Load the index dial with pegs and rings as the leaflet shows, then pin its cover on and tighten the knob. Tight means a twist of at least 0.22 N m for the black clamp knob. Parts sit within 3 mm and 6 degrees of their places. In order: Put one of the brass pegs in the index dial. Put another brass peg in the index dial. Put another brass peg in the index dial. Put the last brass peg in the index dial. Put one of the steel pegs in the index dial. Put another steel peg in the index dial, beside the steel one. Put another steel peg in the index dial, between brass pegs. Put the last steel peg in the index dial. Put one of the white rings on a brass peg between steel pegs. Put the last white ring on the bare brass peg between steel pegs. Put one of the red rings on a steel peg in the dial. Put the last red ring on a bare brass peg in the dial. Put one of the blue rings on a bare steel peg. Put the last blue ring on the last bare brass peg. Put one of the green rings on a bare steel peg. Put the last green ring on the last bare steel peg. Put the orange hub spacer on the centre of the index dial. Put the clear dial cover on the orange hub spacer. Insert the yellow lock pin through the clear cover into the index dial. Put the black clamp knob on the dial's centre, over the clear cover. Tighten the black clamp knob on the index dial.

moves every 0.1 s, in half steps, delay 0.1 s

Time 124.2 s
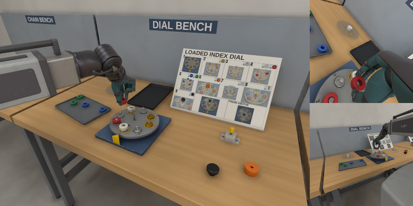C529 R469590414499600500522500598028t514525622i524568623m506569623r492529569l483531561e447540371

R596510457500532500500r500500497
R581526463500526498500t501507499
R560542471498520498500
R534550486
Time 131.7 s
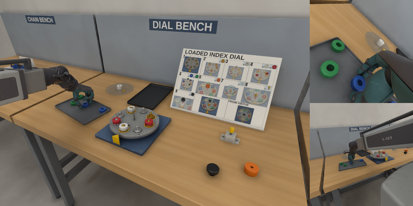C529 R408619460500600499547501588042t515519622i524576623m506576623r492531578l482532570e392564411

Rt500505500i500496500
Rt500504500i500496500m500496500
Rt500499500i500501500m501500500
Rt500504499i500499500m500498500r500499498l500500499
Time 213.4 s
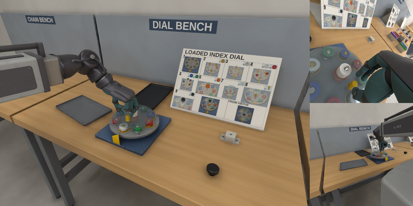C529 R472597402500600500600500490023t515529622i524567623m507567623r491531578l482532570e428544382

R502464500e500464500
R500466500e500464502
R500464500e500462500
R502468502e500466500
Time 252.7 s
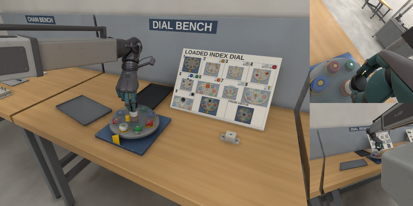C529 R477594411500600500487500401035t514522622i524572623m506572623r492529565l483531557e461541421

R502500500t500496500i500502500
Rt500498500i500501500m500502500r500500503l500500506
Ri500501500m500501500l500500505
R500500500500486500500r499502509l500501509
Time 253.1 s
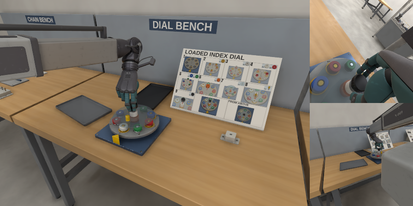C529 R477594411500600500487500401042t515518622i524575623m506576623r492529567l483531559e461541421

R500500500500470500500l500500505
R500500502500448500500r499501506l500500506
R500500502500428500500r500501503l500500504
R500500500500410500500r500501503
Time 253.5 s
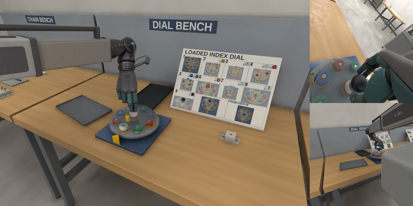C529 R477594412500600500516500401043t515518622i524576623m506576623r491530575l482531566e456541420

R500500500500398498500l500501502
R500500500500394498500l500501502
R500500500502392498500l500501502
R500500500502392498500l500501502
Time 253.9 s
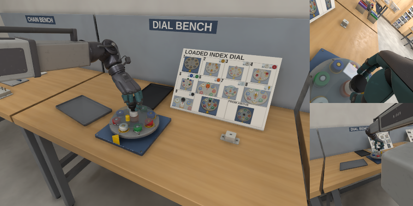C529 R478594412499600500580501439043t515518622i524576623m506576623r491532578l482531569e440541408

R500498500502394498500
R500498500502394498500
R500500498502394498500
R502500498502396498500
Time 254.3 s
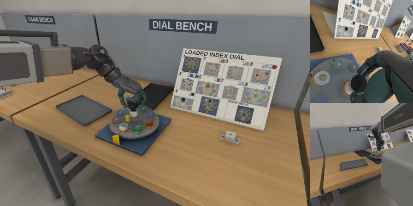C529 R477594412499600499599501515043t515518622i524576623m506576623r491532578l482532570e434540389

R502498498504400500500
R504498498504402500500
R504500500504404500500
R504500500502402500500
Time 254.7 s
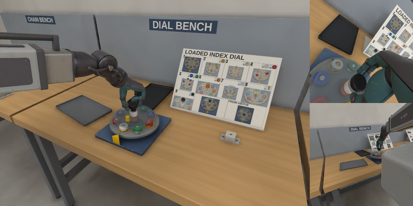C529 R477594411500600498561501579043t515518622i524576623m506576623r491532578l482532570e442540374

R504500502502396500500
R502500502502394502500
R502500502502392504500
R502500502502392504500
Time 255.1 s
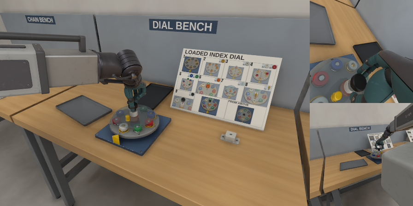C529 R477594411501600499489501599043t515518622i524576623m506576623r491532578l482532570e460540371

R504500502502392502500
R502500500500392502500
R502500500498392502500
R502500502498398504500
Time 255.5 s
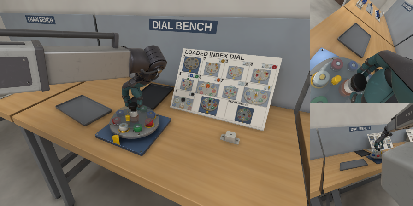C529 R477594411502600500420501560043t515518622i524576623m506576623r491532578l482532570e479541382

R502500504498408504500
R502500502498426502500
R500498502498446502500
R500498502500468502500
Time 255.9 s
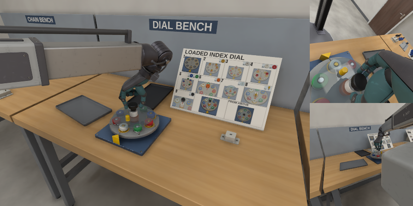C529 R478594411501600500400501502043t515518622i524576623m506576623r491532578l482532570e485541398

R500500502500486502500
hold
hold
Rt500504500i500497500m500496500
Rt500505500i500495500m500495500
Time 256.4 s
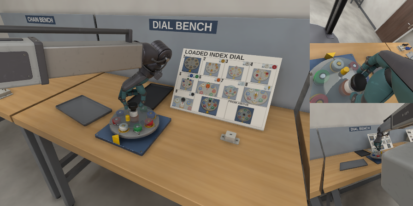C529 R477594412500600500400500492043t515518622i524576623m506576623r491532578l482532570e486542402

Rt500505500m500495500
Rt500504500i500496500m500495500
Rt500504500i499500500m500499500
Rt501506499i499497500m500496499r500499499
Rt501512496i499494499m500493497r500499496l501499497
Rt502517494i499490498m500490496l502499496
R500500500500508500500t502516495m500491497r500499496
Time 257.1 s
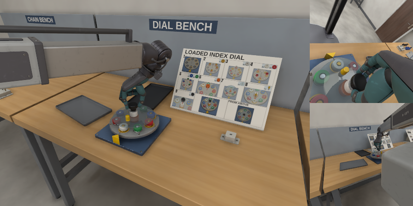C529 R477594412500600500400500492033t515524622i524572623m506571623r491531578l482532570e486542402

R502500500500522500500t502517495i499490498m500490497r500499496l502500496
R502498500500544500500t502518495r500499496l501499496
R502498500500564498500r500499496l501499496
R502500500500584500500r500499496l501499496
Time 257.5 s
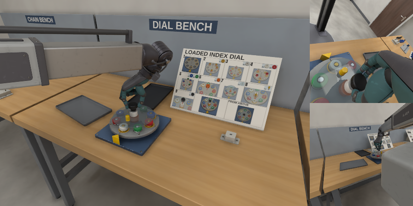C529 R477594412500600500400500510031t514525621i524571623m506571623r492530573l483531564e486542398

R500500500500598500500r500499496
R500498500500606500500r500499496l500500498
R500498500500608500500r500499496l500501498
R502498500502608500500
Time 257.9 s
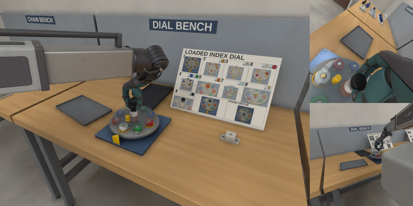C529 R477595411500600499423501564031t515525622i524571623m506570623r492529569l484530560e479541382

R502498500502608498500r500500496l500501499
R500498500500608498500
R500498500500606498500
R500498502500604498500
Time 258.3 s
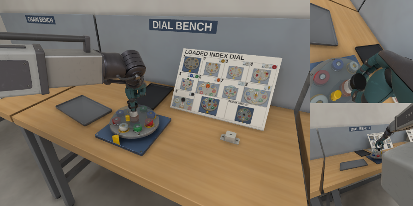C529 R477595411499600499503501600031t515525622i524571623m506570623r492528565l483531557e460541371

R500498502500600498500
R500500502500598498500
R500500502498596498500
R502500504498598498500
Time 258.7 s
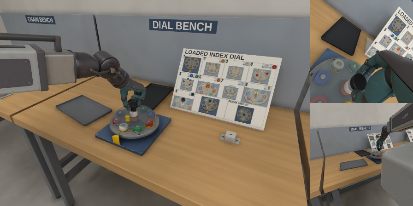C529 R477595411498600500571501570031t515524622i524570623m506570623r492528565l483531557e442540373

R502500504498602498500
R502500502498606498500
R502500502496608500500
R502500502496608500500
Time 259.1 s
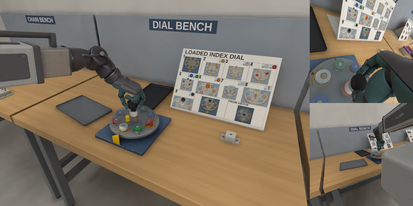C529 R477595411499600501600501501031t513524622i524570623m506570623r492528565l483531557e434540388

R504500502496608500500
R504500502498608502500
R504502502498606502500t505518495i499492499r500501498l501500500
R504502500496604502500
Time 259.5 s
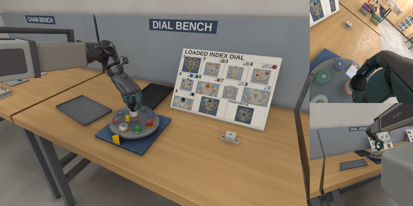C529 R477595411500600502570501428031t513524622i524570622m506570623r492528565l483531557e440541408

R504500500498596502500
R504500502498584502500
R504500500498564504500t505517495i499493499m500492498
R504500500498542504500t505516496
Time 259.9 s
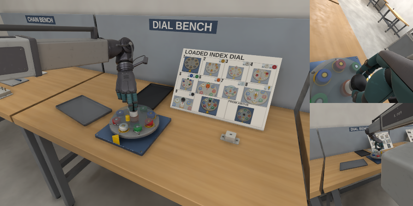C529 R477594411501600501513501401031t513524622i524570623m506570623r492529564l483531556e456541420

R504500500500520502500t505515496i499494499m500493498
Rt505514496
hold
Rt505513497i499494499
